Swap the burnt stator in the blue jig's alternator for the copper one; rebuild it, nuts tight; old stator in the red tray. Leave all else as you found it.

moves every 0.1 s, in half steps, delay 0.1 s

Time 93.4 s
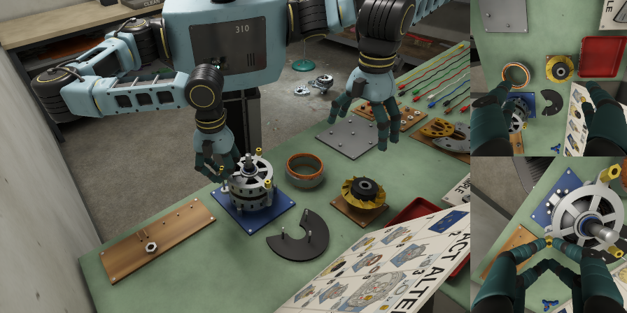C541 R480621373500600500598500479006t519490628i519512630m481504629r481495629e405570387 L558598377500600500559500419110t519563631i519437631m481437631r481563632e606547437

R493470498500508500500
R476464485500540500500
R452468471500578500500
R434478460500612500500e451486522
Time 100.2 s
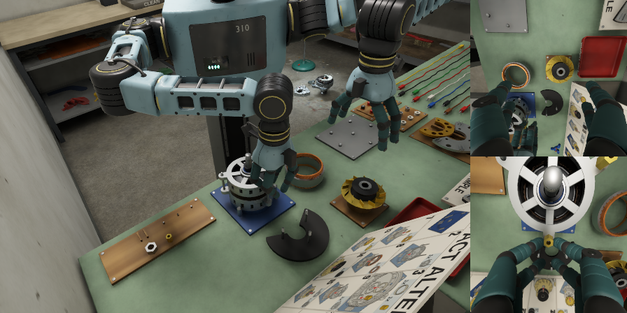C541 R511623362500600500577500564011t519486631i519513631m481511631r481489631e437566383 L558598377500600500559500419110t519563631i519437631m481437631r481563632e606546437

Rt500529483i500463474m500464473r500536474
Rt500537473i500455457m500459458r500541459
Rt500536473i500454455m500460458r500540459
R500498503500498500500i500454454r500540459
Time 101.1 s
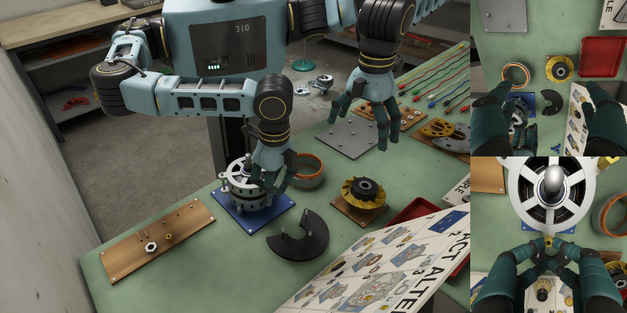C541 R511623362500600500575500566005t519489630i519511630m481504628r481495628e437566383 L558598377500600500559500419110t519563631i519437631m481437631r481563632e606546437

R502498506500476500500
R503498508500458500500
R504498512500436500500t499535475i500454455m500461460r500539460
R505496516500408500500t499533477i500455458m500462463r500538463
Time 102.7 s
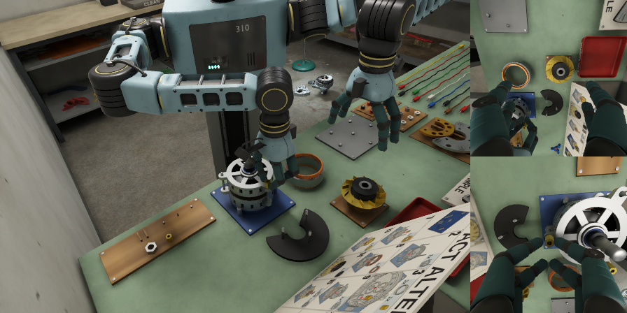C541 R512623368500600500452500588021t519481630i519518631m481512629r481487629e437567382 L558598377500600500559500419110t519563631i519437631m481437631r481563632e606546437

R501500484500614500500t500503501i500496501m500499502r500501502
R498500484500618500500t499504500i500496500
R495498484500612500500t499505500i500495500m500496500r500504500
R497498490500580500500t500505500i500495500m500496500r500504500
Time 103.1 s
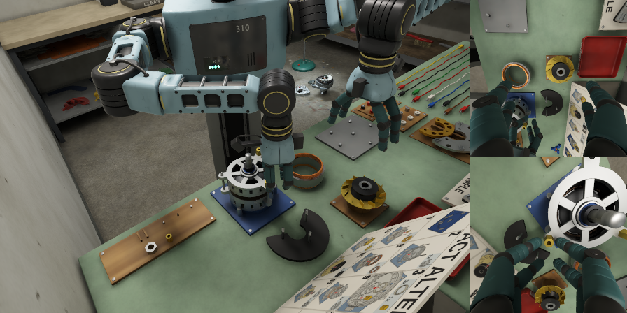C541 R513623365500600500511500599016t519484631i519516631m481514631r481486631e438567383 L558598377500600500559500419110t519563631i519437631m481437631r481563632e606546437

R496498495500540500500t500505500i500495500
R498498501500510500500t500506497i500490496m500490496r500509496
R498498504500488500500t500520489i500469482m500471482r500529482
R500498510500456500500t500530479i500457464m500460465r500540465
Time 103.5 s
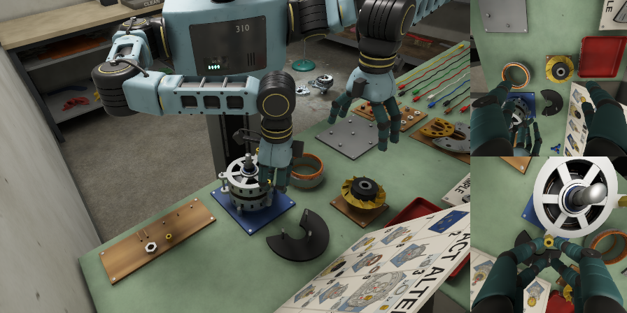C541 R512623364500600500535500594009t518488631i519513631m481506629r481493629e438567383 L558598377500600500559500419110t519563631i519437631m481437631r481563632e606546437

R501498514499422498500t500528481i500459466m500465469r500536469
R499498518499398498500t500528482i500458465m500464469r500536469
R496496521499386498500t500530480i500456461m500462465r500538465
R493496520498384501500t500531478i500454458m500461462r500539462
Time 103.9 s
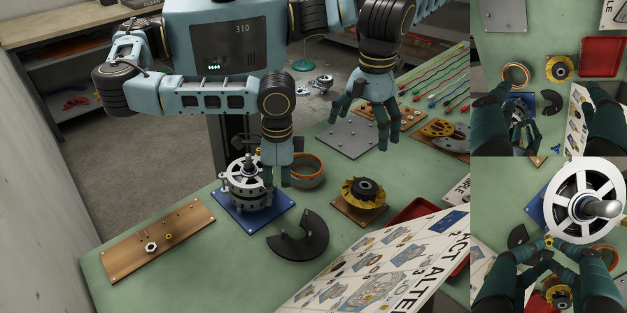C541 R513623366500600500495500600006t518490629i519512630m481504628r481495628e437567383 L558598377500600500559500419110t519563631i519437631m481437631r481563632e606546437

R492496519498388501500t500525485i500462471m500468474r500532474
R493496513498422501500t500509496i500485493m500487493r500513493
R495496506500460500500t500499500i500501500m500501500r500499500
R497498502500490500500t500497500i500503500m500503500r500497500
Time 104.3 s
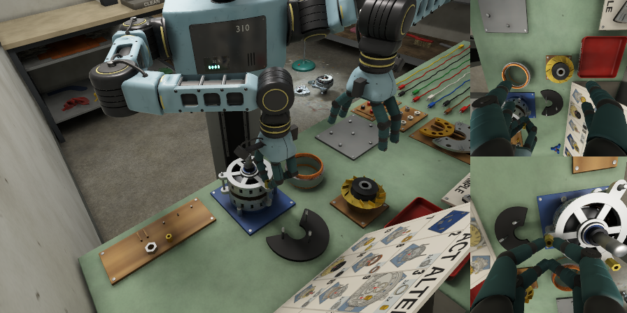C541 R512623369500600500444500583008t518489629i519513631m481505628r481495628e436567382 L558598377500600500559500419110t519563631i519437631m481437631r481563632e606546437

R499498498500512500500t500495500i500504500m500505500r500495500
R501500494500552500500t500491500i500507499m500511501r500490501
R503500488500594500500t500494501i500506500m500511502r500489502
R502498483500626500500t500496501i500504500m500509502r500491502
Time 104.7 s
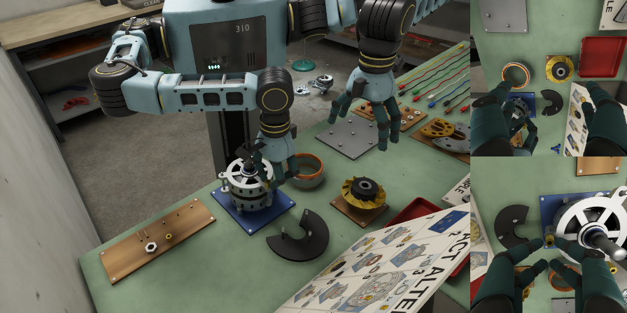C541 R512623368500600500455500589021t518481630i519519631m481513629r481487629e437567382 L558598377500600500559500419110t519563631i519437631m481437631r481563632e606546437

R500498480500640500500m500506501
R496498478500646500500r500497501
R491500479500646500500m500501500
R487500483500648500500t500507498i500488496m500487496r500512496
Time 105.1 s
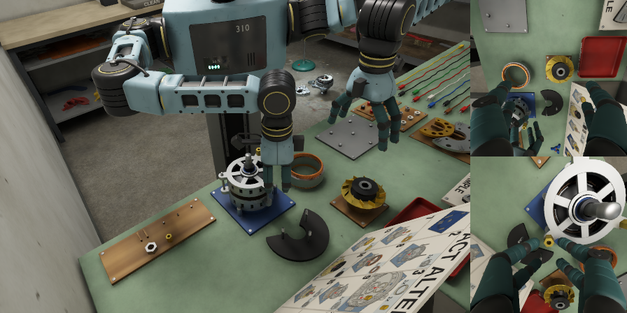C541 R512623365500600500528500596026t518479631i519521631m481520631r481480631e438567383 L558598377500600500559500419110t519563631i519437631m481437631r481563632e606546437

R483498485500648500500t500503500i500496500m500497500r500504500e490490500
R479498489500648500500t500503501i500497501m500498501r500503501
R478498491500640500500t500502501i500499502m500500502r500501502
R482500496500598500500t500503501i500497501m500498501r500503501
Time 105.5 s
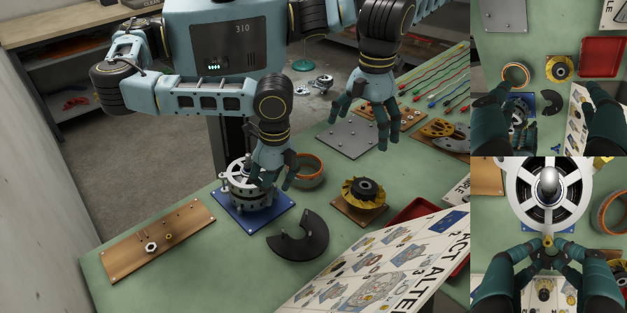C541 R510623362500600500589500546016t518483631i519516630m481515630r481485631e436565382 L558598377500600500559500419110t519563631i519437631m481437631r481563632e606546437

R489498499500552500500t500504500i500496500m500496500r500504500
R496498501500514500500t500499500i500495500m500496500
R501498502500490500500t500508497i500489496m500489496r500511496
R506498505500448500500t500522488i500469480m500470481r500531480
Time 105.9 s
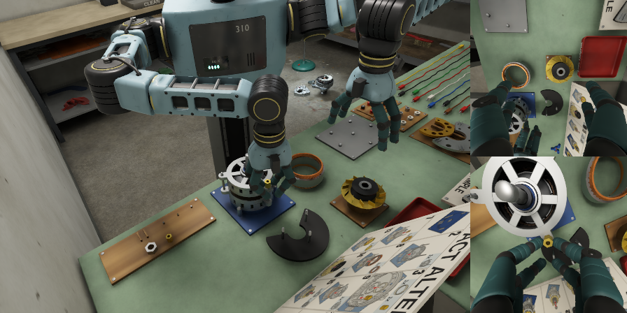C541 R509623361500600500599500517011t518485631i519512631m481511631r481489631e435565382 L558598377500600500559500419110t519563631i519437631m481437631r481563632e606546437

R512498509500406500500t500534477i500456461m500459463r500542462
R515498513499374498500t500534475i500456457m500461461r500540460
R515496516499360498500t500534476i500455456m500460461r500540460
R513496520499354498500t500534476i500454454m500460460r500540458
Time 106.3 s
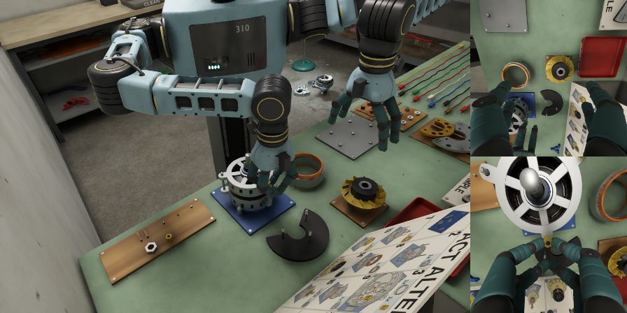C541 R511623362500600500579500561006t518488629i519510630m481505627r481496628e437566383 L558598377500600500559500419110t519563631i519437631m481437631r481563632e606546437

R510496523500352500500
R505496524498352501500
R501496524498352501500
R495496524500352500500
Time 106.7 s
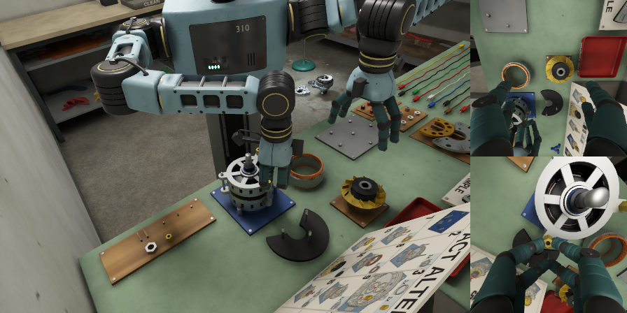C541 R513623366500600500511500599006t518488629i519510630m481505628r481496628e437566383 L558598377500600500559500419110t519563631i519437631m481437631r481563632e606546437

R491496522500360500500
R492496516500398500500
R494496509500440500500
hold
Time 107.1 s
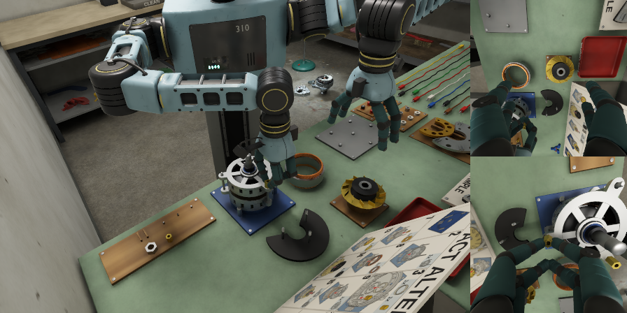C541 R512623369500600500445500583006t518488629i519510630m481505628r481496628e436566382 L558598377500600500559500419110t519563631i519437631m481437631r481563632e606546437

hold
hold
hold
R498498501500500500500
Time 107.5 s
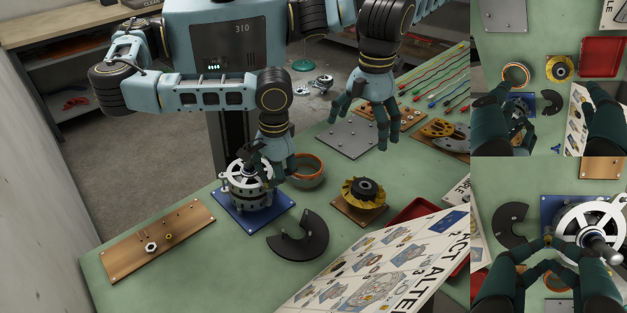C541 R511623369500600501439499579006t518488629i519510630m481505628r481496628e436566382 L558598377500600500559500419110t519563631i519437631m481437631r481563632e606546437

Ri500454453
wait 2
R498498501500500500500
hold
Rm500461460r500539458
Ri500454452
Rt500532478i500455455m500463462r500537460
R498498501499504498500t500517491i500473483m500480485r500520484
R499496498497508500500t500499500i500501500m500504500r500496500
R500496497497510500500t500498500i500502500m500506500r500494501
